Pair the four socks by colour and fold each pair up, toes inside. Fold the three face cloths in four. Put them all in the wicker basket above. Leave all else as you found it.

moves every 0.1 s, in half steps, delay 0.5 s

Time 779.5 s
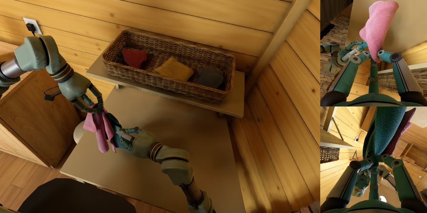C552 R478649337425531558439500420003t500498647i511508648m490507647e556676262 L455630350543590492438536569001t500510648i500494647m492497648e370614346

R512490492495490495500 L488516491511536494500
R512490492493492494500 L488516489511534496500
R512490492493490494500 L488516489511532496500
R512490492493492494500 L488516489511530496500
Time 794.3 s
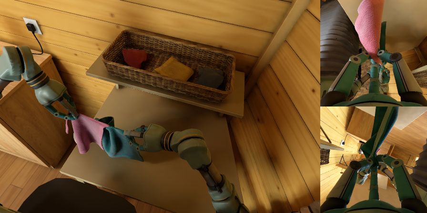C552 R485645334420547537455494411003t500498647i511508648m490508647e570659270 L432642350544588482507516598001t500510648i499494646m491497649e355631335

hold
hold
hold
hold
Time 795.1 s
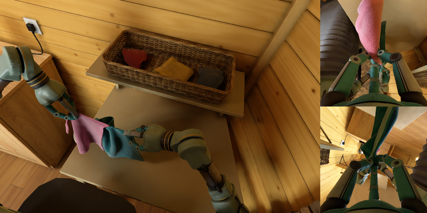C552 R485645334420547537455494411003t500498647i511508648m490508647e570659270 L432642350544588482507516598001t500510648i499494646m491497649e355631335

hold
hold
hold
hold
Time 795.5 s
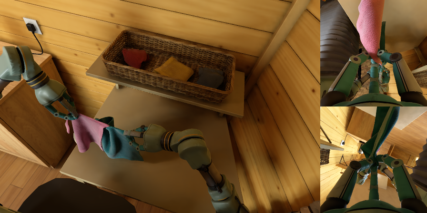C552 R485645334420547537455494411003t500498647i511508648m490508647e570659270 L432642350544588482507516598001t500510648i499494646m491497649e355631335

hold
hold
hold
hold
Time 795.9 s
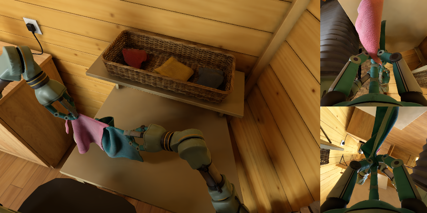C552 R485645334420547537455494411003t500498647i511508648m490508647e570659270 L432642350544588482507516598001t500510648i499494646m491497649e355631335

hold
hold
hold
hold
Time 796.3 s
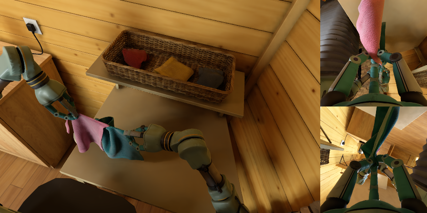C552 R485645334420547537455494411003t500498647i511508648m490508647e570659270 L432642350544588482507516598001t500510648i499494646m491497649e355631335

hold
hold
hold
hold
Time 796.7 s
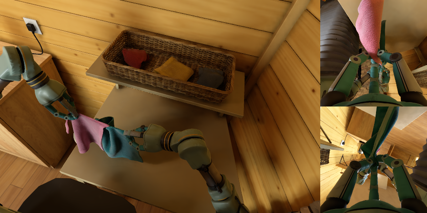C552 R485645334420547537455494411003t500498647i511508648m490508647e570659270 L432642350544588482507516598001t500510648i499494646m491497649e355631335

hold
hold
hold
hold
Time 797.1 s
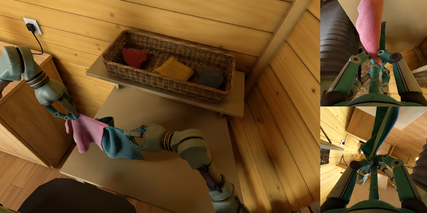C552 R485645334420547537455494411003t500498647i511508648m490508647e570659270 L432642350544588482507516598001t500510648i499494646m491497649e355631335

hold
hold
hold
hold
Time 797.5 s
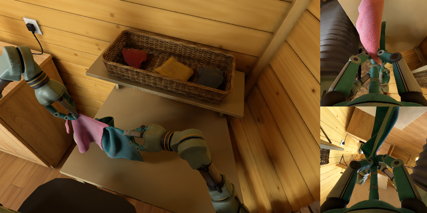C552 R485645334420547537455494411003t500498647i511508648m490508647e570659270 L432642350544588482507516598001t500510648i499494646m491497649e355631335

L494496501
R509496496 L492496500
R511496494
L491496502
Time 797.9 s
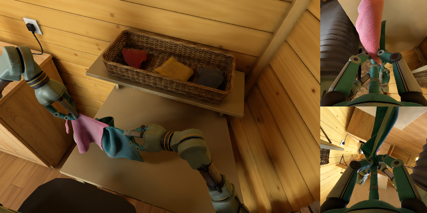C552 R485645334420547537455494411003t500498647i511508648m490508647e570659270 L432642350544588482507516598001t500510648i499494646m491497649e355631335

hold
R509498496
L494498501
hold
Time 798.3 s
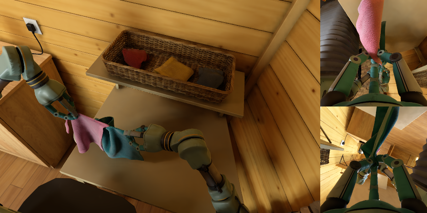C552 R485645334420547537455494411003t500498647i511508648m490508647e570659270 L431642350544588482507516598001t500510648i499494646m491497649e354631335

hold
hold
hold
R509498496 L492496500
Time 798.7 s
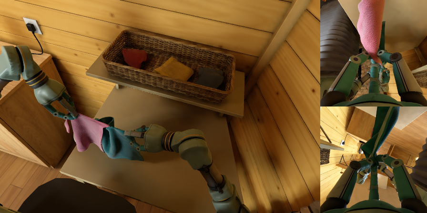C552 R486645333420547537455494411003t500498647i511508648m490508647e570659269 L431642350544588482507516598001t500510648i499494646m491497649e354630334

R511498496 L489496502
R513498495
L489496502
hold
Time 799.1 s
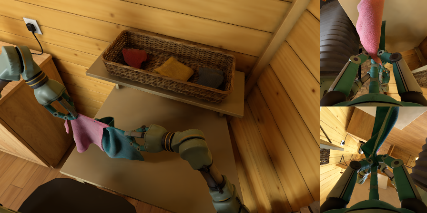C552 R486645333420547537455494411003t500498647i511508648m490508647e570659269 L431642350544588482507516598001t500510648i499494646m491497649e354631334

R511496496
hold
hold
R511498496
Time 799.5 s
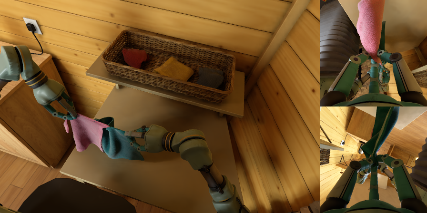C552 R486645333420547537455494411003t500498647i511508648m490508647e570659269 L430642350544588482508517598001t500510648i499494646m491497649e354631334

R513498497 L491496504
R513498495 L489496504
R515498495 L487496503
R515498495 L487496503
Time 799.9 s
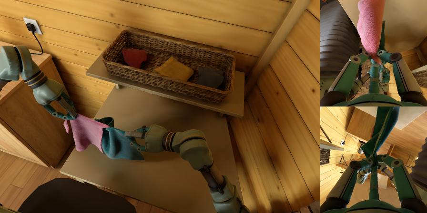C552 R486645333420547537455494411003t500498647i511508648m490508647e571659268 L430642350544588482508517598001t500510648i499494646m491497649e354630334

R517498496 L487498503
hold
hold
L489496506
hold
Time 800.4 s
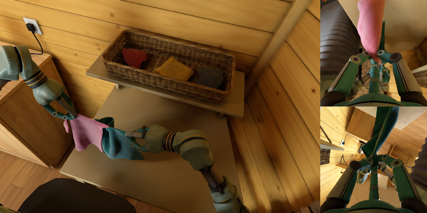C552 R486645333420547537455494411003t500498647i511508648m490508647e571659268 L430642350544588482508517598001t500510648i499494646m491497649e353630334

hold
hold
Lt500464472
hold
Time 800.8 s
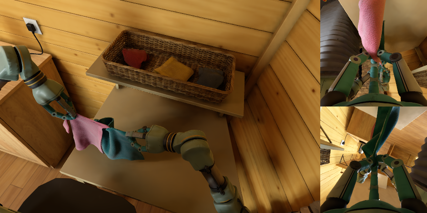C552 R487645333420546537456494411003t500498647i511508648m490508647e571659268 L430642350545588481508517598001t500510648i499494646m491496649e353631334

hold
hold
hold
hold
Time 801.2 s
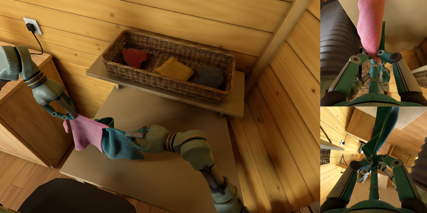C552 R487645333420546537455494411003t500498647i511508648m490508647e571659268 L430642350545588481508517598001t500510648i499494646m491496649e353631334

hold
hold
hold
hold
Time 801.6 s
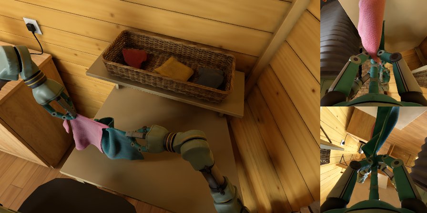C552 R487645333420546537455494411003t500498647i511508648m490508647e571659268 L430642350545588481508517598001t500510648i499494646m491496649e353631334

hold
R511496496 L498496502
R509494498 L506498499
R504494499 L522500494
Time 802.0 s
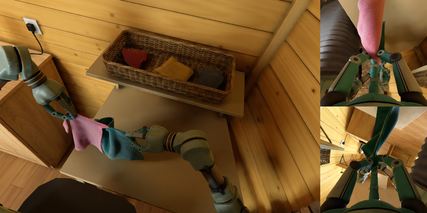C552 R487645333420546537455494411003t500498647i511508648m490508647e571659268 L430642350545588481508517598001t500510648i499494646m491496649e353631334

R502492500 L535502489e530514515
R496492501 L548506484e541518519
R491490502 L558508480e550516523
R489490504 L560510478e551518521
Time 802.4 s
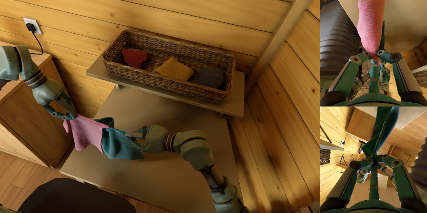C552 R487645333420547537455494411003t500498647i511508648m490508647e571659268 L430642350545588481508517598001t500510648i499494646m491497649e353631334

R489488504 L558510480e551520519
R491488502500498498500 L549510482
R496486501501498496500 L542512485
R498486502502496492500 L535514487501498496500
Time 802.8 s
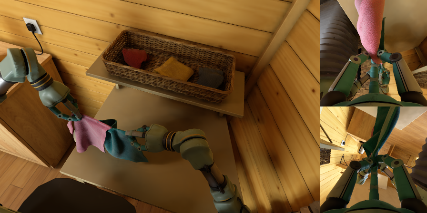C552 R486644334420547537455494411003t500498647i511508648m490508647e571658269 L436643348544588482507516598001t500510648i499494646m491497649e357632336

R500484502501494488500 L533518489499498494500
R497482503502490482500 L533524489500500492500
R497478503501486476500 L533526491498500491500
R497476503502482470500t500534472 L533528491498500489500
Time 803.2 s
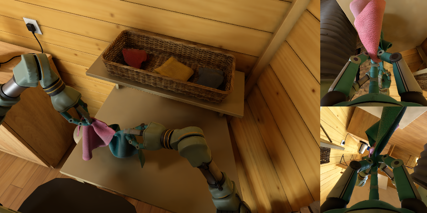C552 R485643334420547537455495411003t500498647i511508648m490508647e570657271 L445645346544588482507516598001t500510648i499494646m491497649e365635339

R499474504503480468500 L531530490498498489500
R497474503504480464500 L529532490499498487500
R497474503504478462500 L527534489499498487500
R497474503505476460500 L526534491499500485500
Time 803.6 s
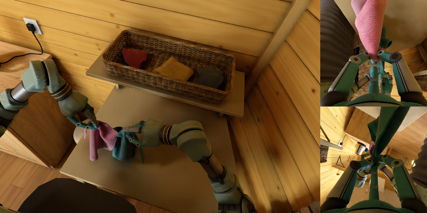C552 R485641335422553534459498409003t500498647i511509648m490508647e571652275 L451649344547587482507516598001t500510648i499494646m491497649e369639339

R497474503505476460500e477414558 L526534491499500485500e527566469
R497474503503476458500e474414556 L524534491497500485500e530566467
R495474503503478458500 L524534491497498487500
R497474503505478460500 L522532492497498487500
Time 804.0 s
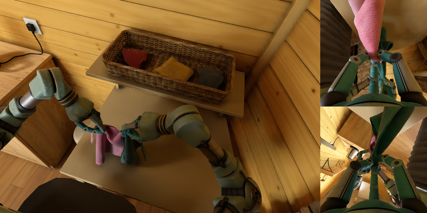C552 R484638336430566527469506405003t500498647i511509648m490508647e571640284 L456654343552583482507517598001t500510648i499494646m491497649e373647337

R497476503504478462500 L520530494499498487500
R498478502503480466500 L516528493499500487500
R498480502503482468500 L514524493500500490500
R498484500502484472500 L513520495500500490500
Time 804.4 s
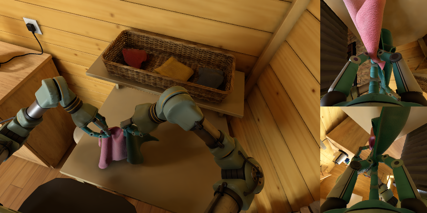C552 R484634337444580520485514402003t500498647i511509648m491508647e569626293 L461660342559579481509517598001t500510648i499494646m491497649e377657332

R498486500503486476500 L511516496500500492500
R498488500502490482500 L509512496
R498490500503494488500 L505508497499500496500
R498494498501496494500 L503502497
